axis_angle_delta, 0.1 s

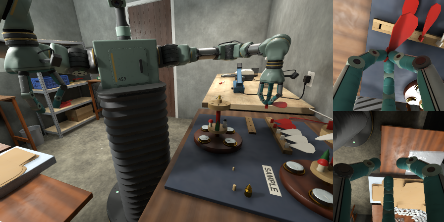R 350 -267 243, 0 0 -100, 41 -91 0, 31, tips 0 -23 146, 20 12 147, -20 12 146. L 355 580 122, 0 0 -100, 100 7 0, 2, tips 0 8 146, 9 -6 147, -8 -3 146. Base. Camera 832 -74 352, -89 29 -35, 33 94 -6

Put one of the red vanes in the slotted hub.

right position: 0.0 0.0 0.0; rotation: 0.97 -0.24 0.02 0.1; gripper: 3.0; thumb: 0.0 0.0 0.0; index: 0.0 0.0 0.0; middle: 0.0 0.0 0.0
left position: 0.1 -4.3 2.8; rotation: -0.02 0.01 -1.00 27.9; gripper: 0.0; thumb: 0.0 -0.4 -0.2; index: -0.9 0.8 -0.6; middle: 0.6 -0.1 -0.2
base: 0.0 0.0 0.0
